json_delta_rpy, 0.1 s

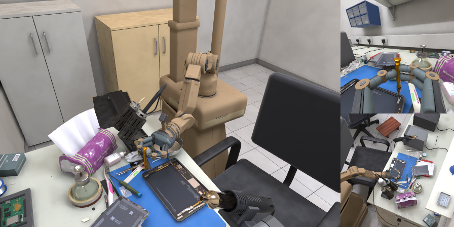R 403 -472 843, 46 -89 1, -89 -46 0, 2, tips 0 -7 107, 10 9 110, -10 9 110. Camera 892 -659 1337, -73 40 -55, 49 87 0

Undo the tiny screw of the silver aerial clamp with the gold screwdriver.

{"arm": {"position": {"x": -0.3, "y": 0.1, "z": 0.0}, "rotation": {"roll": 0.0, "pitch": -0.1, "yaw": 3.4}, "grip": 0.00}}
